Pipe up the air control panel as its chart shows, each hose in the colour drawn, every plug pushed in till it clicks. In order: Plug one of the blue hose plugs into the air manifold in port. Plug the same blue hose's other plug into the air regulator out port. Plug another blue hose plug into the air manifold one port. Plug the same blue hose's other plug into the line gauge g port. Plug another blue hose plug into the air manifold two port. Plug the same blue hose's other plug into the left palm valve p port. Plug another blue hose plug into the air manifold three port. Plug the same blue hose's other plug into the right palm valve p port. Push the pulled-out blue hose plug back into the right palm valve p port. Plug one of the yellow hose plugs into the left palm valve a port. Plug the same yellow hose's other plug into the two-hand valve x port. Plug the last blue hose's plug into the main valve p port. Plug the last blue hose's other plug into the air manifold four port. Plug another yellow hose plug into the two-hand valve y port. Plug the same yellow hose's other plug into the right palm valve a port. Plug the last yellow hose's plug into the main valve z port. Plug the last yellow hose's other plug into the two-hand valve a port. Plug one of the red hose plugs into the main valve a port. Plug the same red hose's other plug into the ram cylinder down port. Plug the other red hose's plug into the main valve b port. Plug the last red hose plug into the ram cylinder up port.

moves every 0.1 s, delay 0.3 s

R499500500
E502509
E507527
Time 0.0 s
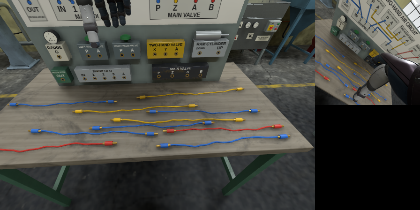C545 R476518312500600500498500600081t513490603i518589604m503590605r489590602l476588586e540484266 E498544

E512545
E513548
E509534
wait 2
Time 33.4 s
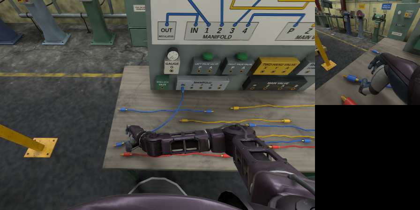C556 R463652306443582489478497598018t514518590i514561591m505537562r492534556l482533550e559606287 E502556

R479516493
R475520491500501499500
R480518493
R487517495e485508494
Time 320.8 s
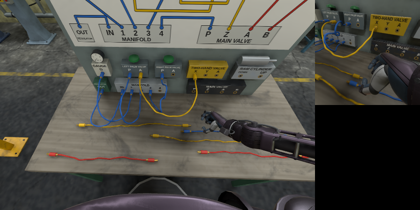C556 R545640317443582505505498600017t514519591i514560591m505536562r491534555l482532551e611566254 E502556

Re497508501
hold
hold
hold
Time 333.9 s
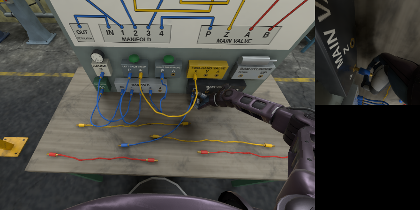C556 R541645361420509559500599484004t514528590i516550592m505538552r491537547l482536543e591582283 E502556

R500500501501500500500t503518490i503483489
R503500501502500500500t503514493i503487492m500500499
R506500502502500500500
R508500503502500500500t503516491i503484490
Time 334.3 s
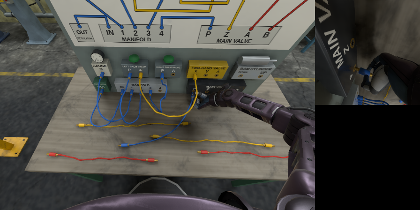C556 R541645361420509559500599484004t514528590i515550591m505538553r491537547l482536543e591582283 E502556

R507501504502500500500t504519489i504482488m500500501
R504500506t504521487i504480486
R502499508500501500500t505523485i505478484
R502499510498501500500t506525484i505477483
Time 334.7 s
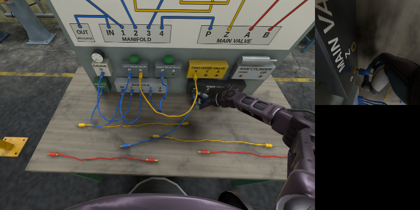C556 R543645361420508559500599487004t513528590i515550591m505538552r491537547l482536543e591583282 E502556

R502499510497501500500
R502499511497501500500t507525483
R501499512497501500500
R501498513497501500500
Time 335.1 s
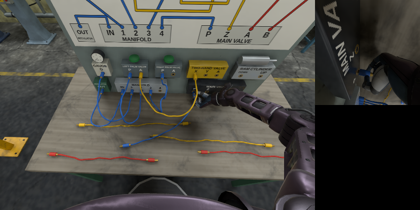C556 R544645363420508559499599486003t511528590i515550592m505538553r491537547l482536543e590584284 E502556

R501499511497501499500
hold
hold
hold
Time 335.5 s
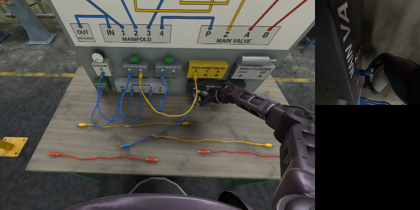C556 R544645365420511559499598481003t509529590i515550592m505538553r491537547l482536543e588583287 E502556

R501499502504500500500
R501499496507500500500
R501499495
R501499495i506476482
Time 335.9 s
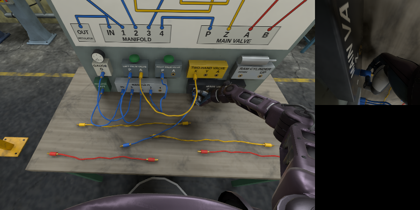C556 R544645366420512559500598480003t509529590i515550592m505538553r491537547l482536543e587583287 E502556

hold
hold
hold
Rt506523485i505478484r500499500
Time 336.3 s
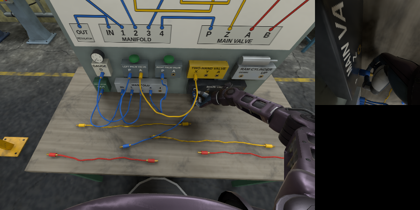C557 R544645363420508559500599486003t512528591i515550592m505538553r491537547l482536543e590583283 E502556

Rt504512493i502490493m500499504r500498503l501498503
Rt503497499i500505498m500498508r500498506l501498505
Rt502490500i499510499m500499506r500498507l501498506
Rt501489500i499511499m500500505r500499506l500499504
Rm500500503
Rt500498500i500502501l500500501
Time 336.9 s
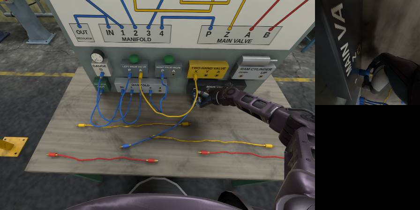C557 R544645363420508559500599486004t513528591i515551592m505537557r492535550l482534545e590583283 E502556

hold
R504499495
R515497487501500499500i500499500
R520493479504497497500
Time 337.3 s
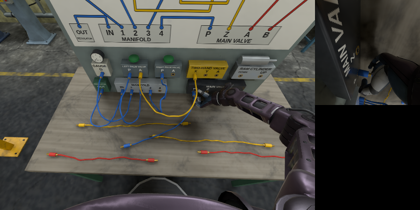C556 R544645363420508559500599486019t514518591i514562591m505536562r492533555l482533550e590583283 E502556

R516488475507493495500e522486480
R508485473510490493500
R503482473512488491500
R499481475512487490500
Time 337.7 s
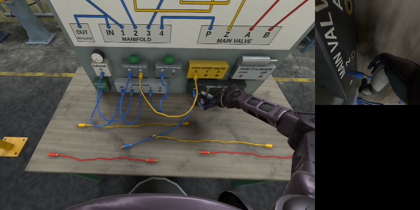C556 R549644358419508558502599488018t514518591i514560592m505536562r492534556l482533550e594582278 E502556

R498479478513487490500
R496479480513487490500
R495478482513487490500
R494476485513486490500
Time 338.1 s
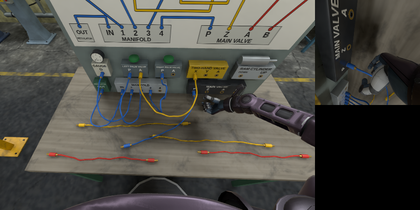C556 R551638348412510547514599504018t514518591i514560592m505536562r492534556l482533550e602575270 E502556

R493476486512486491500
R492476488512487491500
R492475489513487490500
R491475490513487490500
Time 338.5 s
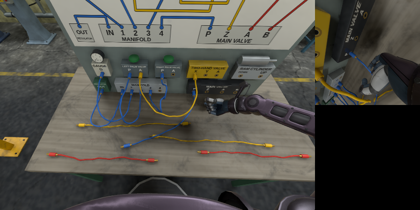C556 R549629340407516533525593525018t514518591i514560592m505536562r492534556l482533550e607568265 E502556

R490475489513487490500
R489476489513487491500
R488476490513487490500
R487477490513487490500
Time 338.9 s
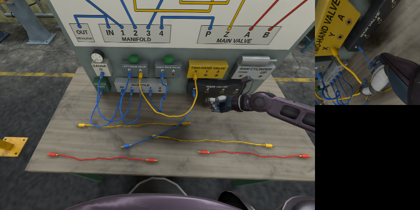C556 R547620336405525519531583546018t514518591i514560592m505536562r492534556l482533550e609563261 E502556

R486478491512487490500
R484480491512487490500
R481482492513487490500
R479484493513487491500
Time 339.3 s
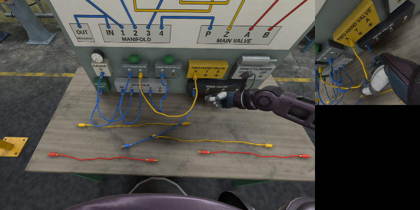C556 R543611331407535508532569565018t514518591i514560592m505536562r492534556l482533550e611560258 E502556

R478487494513487491500
R476491496512487490500e497497512
R474494497513487490500
R473497499513487490500
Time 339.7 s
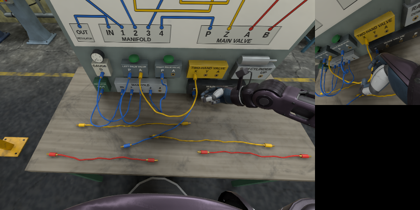C556 R536604328412547499527552581018t514518591i514560592m505536562r492534556l482533550e611558258 E502556

R473500500512487490500
R472503501512487490500
R472505502513487490500
R472506502513487490500
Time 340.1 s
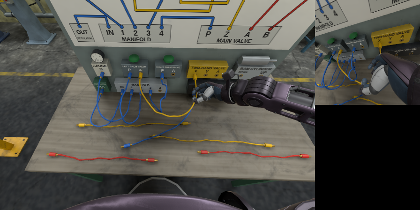C556 R527601327420560493517533593018t514518591i514560592m505536562r492534556l482533550e609558264 E502556

R472506502513487490500
R472504501513487490500
R472501500513487490500
R477498499510490492500
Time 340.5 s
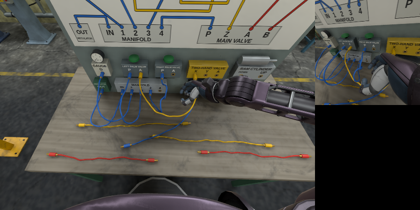C556 R517604327431572491503515599018t514518591i514560592m505536562r492534556l482533550e604561273 E502556

R487498499506495496500
hold
hold
R500500499
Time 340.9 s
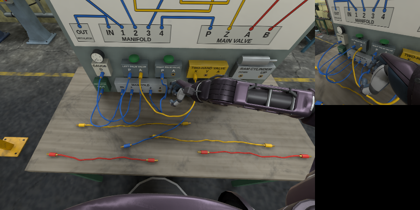C556 R507605328442581493487499599018t514518591i514560592m505536562r492534556l482533550e598563282 E502556

R499500499 B500501500
B497508500
B493521500
B488536499
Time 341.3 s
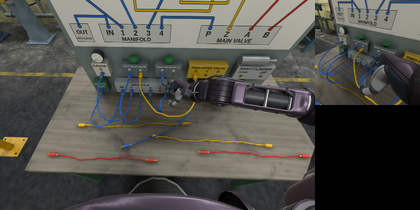C556 R506605328443582494485497599018t514518591i514560592m505536562r492534556l482533550e598564283 E502556

B484547499
B482553500
B482553500
B484548499
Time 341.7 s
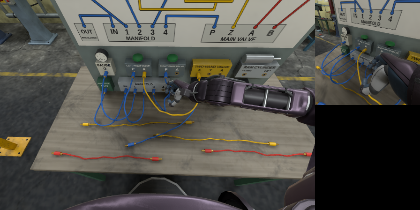C557 R505605327443582494486497599018t514518591i514560592m505536562r492534556l482533550e595564283 E502556

B487539499
B491527500
hold
hold
